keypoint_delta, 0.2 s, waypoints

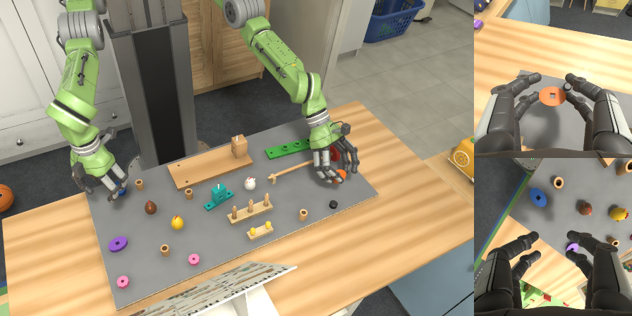R -312 739 548, 0 100 0, 93 0 -37, 44, tips 18 -30 146, 18 30 146, -18 29 147, -18 -29 147. L 299 771 630, 44 70 -55, -78 1 -62, 37, tips 18 27 147, 18 -26 146, -18 -30 148, -18 29 147. Base. Camera 869, 2 75 66, 100 -2 0

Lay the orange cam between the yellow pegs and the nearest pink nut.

R500500499504501499496501502t500500500i500500500m500500500r500500500 L454498472494500498496500495t500500500i500500500m500512497r500489497 B500500500
